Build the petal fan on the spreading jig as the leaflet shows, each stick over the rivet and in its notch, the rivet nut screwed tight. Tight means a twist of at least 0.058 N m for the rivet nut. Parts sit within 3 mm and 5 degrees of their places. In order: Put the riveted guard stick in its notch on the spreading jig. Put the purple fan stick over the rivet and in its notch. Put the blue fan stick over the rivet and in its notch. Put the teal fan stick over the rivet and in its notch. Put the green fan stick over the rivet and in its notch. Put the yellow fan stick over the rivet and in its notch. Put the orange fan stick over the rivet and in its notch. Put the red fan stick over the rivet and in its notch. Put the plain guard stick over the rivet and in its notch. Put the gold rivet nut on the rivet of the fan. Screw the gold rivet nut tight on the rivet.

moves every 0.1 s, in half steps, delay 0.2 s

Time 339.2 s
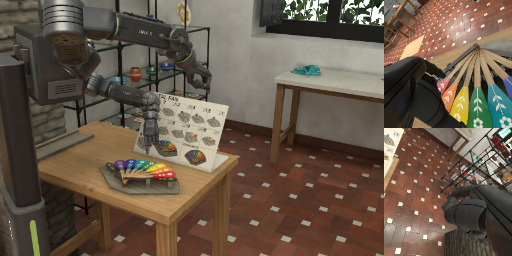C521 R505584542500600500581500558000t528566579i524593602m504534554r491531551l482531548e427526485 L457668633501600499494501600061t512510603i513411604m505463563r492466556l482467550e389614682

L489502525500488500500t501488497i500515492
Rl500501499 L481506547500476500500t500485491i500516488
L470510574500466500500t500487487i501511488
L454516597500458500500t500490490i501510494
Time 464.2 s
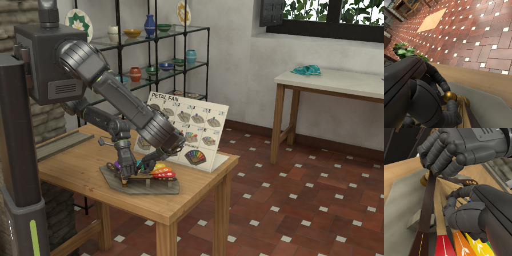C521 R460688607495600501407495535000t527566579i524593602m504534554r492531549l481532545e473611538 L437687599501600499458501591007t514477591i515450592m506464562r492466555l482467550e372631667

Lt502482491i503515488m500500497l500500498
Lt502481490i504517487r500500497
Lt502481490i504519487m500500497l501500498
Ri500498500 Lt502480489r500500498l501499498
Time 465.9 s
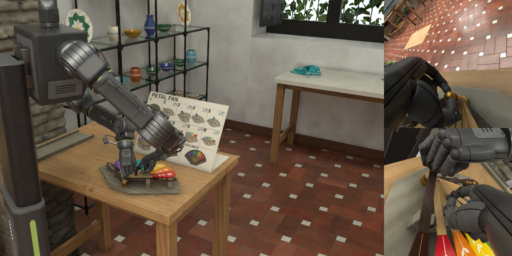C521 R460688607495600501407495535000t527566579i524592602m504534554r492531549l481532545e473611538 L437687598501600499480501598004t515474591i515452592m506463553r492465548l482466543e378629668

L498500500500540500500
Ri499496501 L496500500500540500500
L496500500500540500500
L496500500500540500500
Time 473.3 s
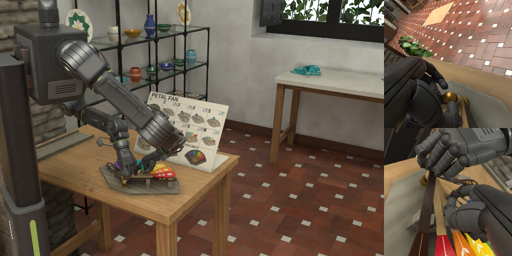C521 R460688607495600501407495535000t527566579i524592602m504534554r492531549l481532545e473611538 L437687599500600499451501587013t514478591i514443591m505463562r491466556l482467550e370632666

hold
Ri499498501
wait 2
Lt500495500i500505500
hold
Li500505500
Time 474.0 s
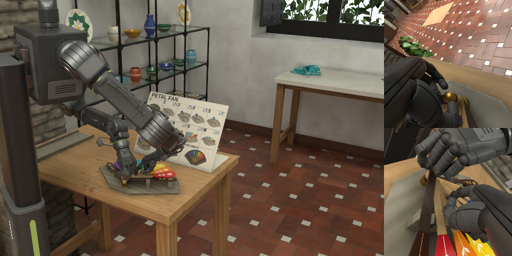C521 R460688607494600501407494535000t527566579i524593602m504534554r492531549l481532545e473611538 L437687599500600499451501587012t514478591i514443591m505463562r491466556l482467550e370632666

Lt500502500i501505500
Lt500503500i501505500
Ri499497501 Li501505500
Lt500497498i500503498
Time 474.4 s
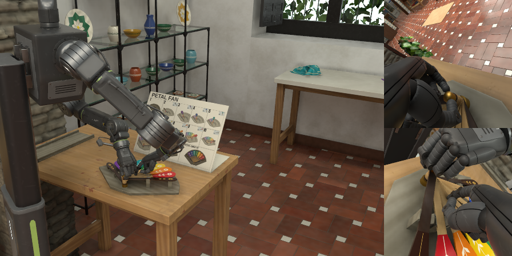C521 R460688607494600501407494535000t527566579i524593602m504534554r492531549l481532545e473611538 L437687599500600499451501587007t514476591i515450592m505463562r491466556l482467550e370632666

L498500502t501488495i502510494m500500498r500500498l500500498
Lt502481491i503515489m500500497
Lt502481490i503517487r500500497l501500498
Lt502480490i503519487m500500497l501500498
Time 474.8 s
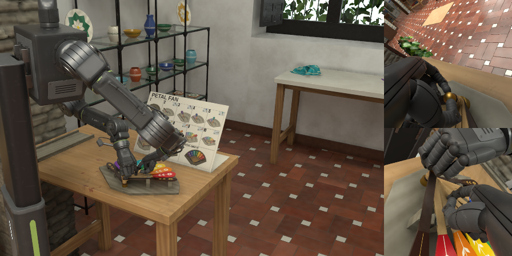C521 R460688607494600501407494535000t527566579i524593602m504534554r492531549l481532545e473611538 L437687599500600499451501587004t515475590i517452591m505463561r491466555l482467549e370632666

Lr500500498
Ri500497501 Lt503480489i504519486m500500497r500500498l500500498
R498502500 Lr500500498l500500498
hold
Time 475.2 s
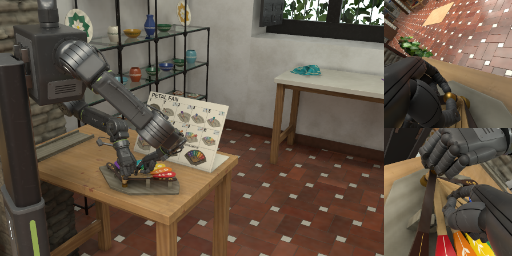C521 R460688607494600501407494535000t527566579i524592602m504534554r492531549l481532545e473611538 L437687599500600499451501587004t514474590i515452592m506463557r492466552l482467547e370632666

Lm500500498r500500498l500499498
L498500500500502500500
L498500500500512500500
L498500500500524500500m500499498r500499498l500499499
L498500500500532500500
L498500500500538500500
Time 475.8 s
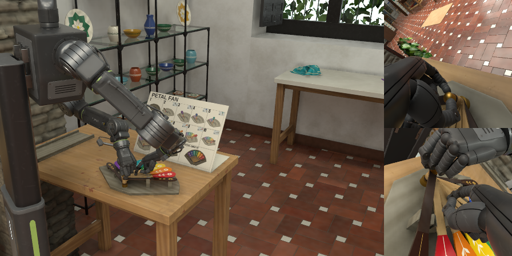C521 R460688608494600501407494535000t527566579i524592602m504534554r492531549l481532545e473611538 L437687599500600499453501588004t514474590i515452592m506463554r492466549l482466544e370632666

L498500500500540500500
L498500500500538500500
L498500500500532500500e535484508
L496500500500524500500
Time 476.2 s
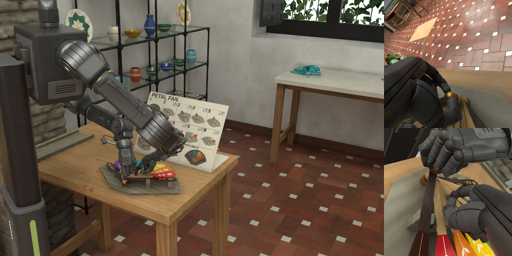C521 R460688608494600501407494535000t527566579i524593602m504534554r492531549l481532545e473611538 L437687599500600499472501596004t517474590i515451592m506462553r492465548l482465543e376630668

Ri500497502 L496500500498518500500
L496500498498514500500
L496502498500514500500
Ri499496501 L496502500500514500500
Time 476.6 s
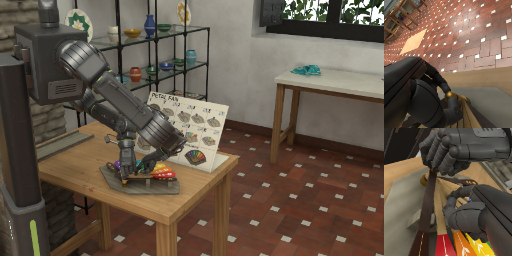C521 R460688607494600501407494535000t527566579i524593602m504534554r492531549l481532545e473611538 L437687599500600499485501599004t518474591i515451592m506462553r492465548l482465543e380628669

Ri499495501 L496502500500514500500
L496502500500514500500t498480488i505520484r500499499l500500499
Ri500497501 L496500500500514500500
L496500500500512500500
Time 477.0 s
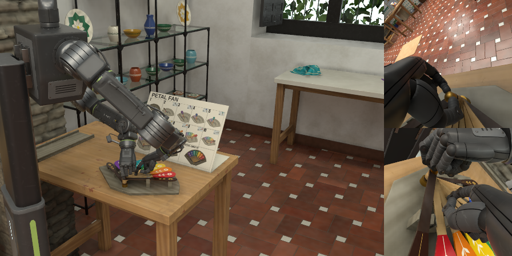C521 R460688608494600501407494535000t527566579i524592602m504534554r492531549l481532545e473611538 L437687599500600499492501600004t518474590i515451592m506462553r492465548l482465543e382627668

L498500500500512500500
L498500500500514500500
L498500500500514498500
L496502500498514498500
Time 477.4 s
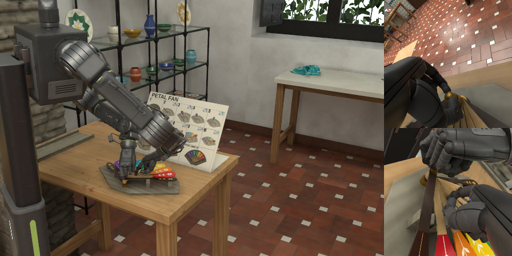C521 R460688608494600501407494535000t527566579i524592602m504534554r492531549l481532545e473611538 L437687599500600499499501600004t518474591i515451592m506462553r492464547l482465542e384626668

L496502500498514500500
Ri499497501 L496502500500514500500
L498502500500514500500t497481488r500499500
L498500500500514500500
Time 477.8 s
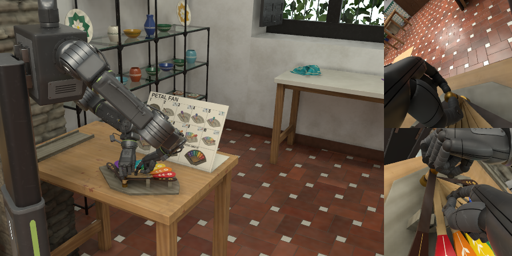C521 R460688608494600501407494535000t527566579i524592602m504534554r492531549l481532545e473611538 L437687599500600499507501600004t518474590i515451592m506462553r492464547l482465542e385626668

L498500500500514500500
R498498500500500500500 L498500500500496500500
hold
Ri500497501
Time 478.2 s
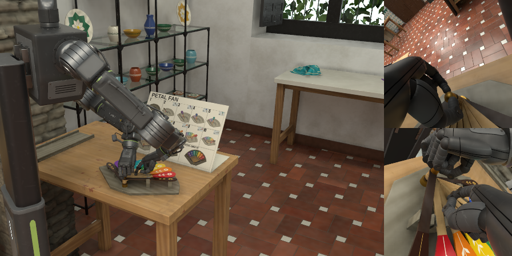C521 R460688607494600501407494535000t527566579i524592602m504534554r492531549l481532545e473611538 L437687598500600499514501599004t518474590i515451592m506462553r492464547l482465542e387625667

R498500500
hold
hold
Ri500499500 Lt497481488i505520483
hold
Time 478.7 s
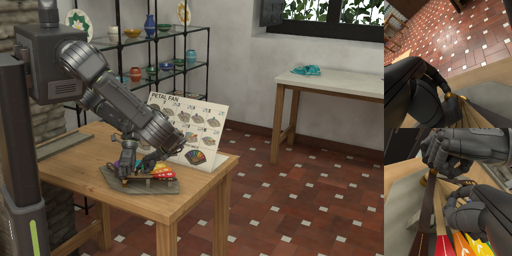C521 R460688607494600501407494535000t527566579i524591602m504534554r492531549l481532545e473611538 L437687599500600499509501600004t517474590i515451592m506462553r492464547l482465542e387625667

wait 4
Lt498490495i503512493
Lt501500500i500501500
Lt500501500i500499500
Lt500502500i500498500
Lt500503500i500498500
Lt500503500i500497500
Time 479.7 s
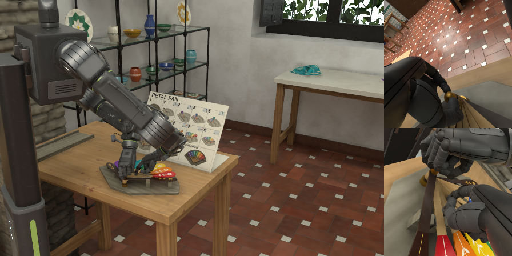C521 R460688607494600501407494535000t527566579i524592602m504534554r492531549l481532545e473611538 L437687599500600499509501600006t518475591i515450593m506462553r492464547l482465542e387625667

Ri500498501 Lt498505500i499493499m500501503r500501503l501501502
Lt497502500m500500505l501501504
Ri500499501 Lt497500500m500500505r500502506l500501503
Li500499500m500500505r500500503l500501505
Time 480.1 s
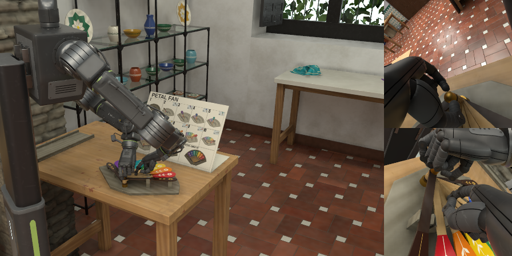C521 R460688607494600501407494535000t527566579i524592602m504534554r492531549l481532545e473611538 L437687598500600499509501600013t517480591i515445592m506463554r492464548l482466544e387625667

Lm500501504r499499503
Lt500499500m500501503r500500502
Ri500499500 Lm500500502
Ll500500501
